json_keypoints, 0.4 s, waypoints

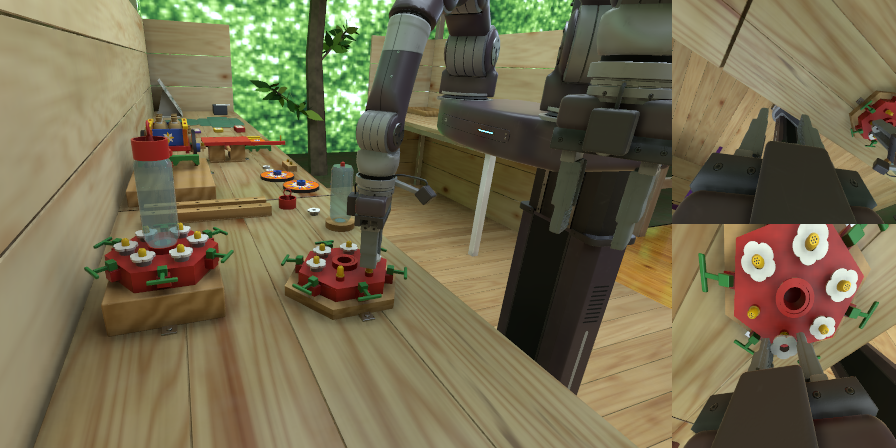R 360 103 86, 0 0 -100, -45 -89 0, 36. L 237 423 267, 0 1 -100, 57 -82 0, 44. Base. Camera 564 734 405, -20 -91 -37, -98 20 4
{"right": {"points": [360.2, 103.2, 206.4, 372.4, 128.0, 86.3, 347.4, 78.2, 86.4]}, "left": {"points": [236.5, 422.1, 387.0, 255.2, 396.7, 266.9, 218.8, 449.1, 267.1]}, "base": [0.0, 0.0, 0.000]}

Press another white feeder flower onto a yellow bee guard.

{"right": {"points": [359.8, 102.8, 184.1, 370.0, 123.4, 64.1, 349.5, 82.3, 64.1]}, "left": {"points": [236.7, 421.9, 387.0, 255.3, 396.6, 266.9, 218.9, 448.9, 267.1]}, "base": [0.1, 0.0, 0.000]}
